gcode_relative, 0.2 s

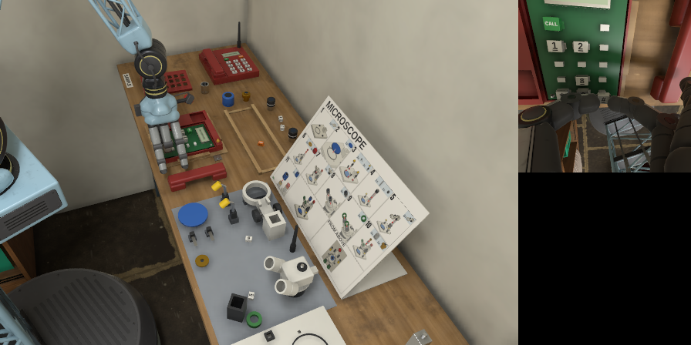R 520 25 53, -5 -10 -99, -39 -92 11, 9, tips 0 -19 159, 30 111 167, 0 14 160, -30 112 167. Base. Camera 21 -802 933, 51 46 -72, 70 -71 5

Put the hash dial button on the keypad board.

G91 G1 X-0.9 Y0.1 Z-1.1 A0.0 B0.0 C0.0 S0.0
M100 (thumb) 0.0 1.1 -0.4
M100 (index) 0.0 -1.1 1.1
M100 (ring) 0.0 -1.0 0.9
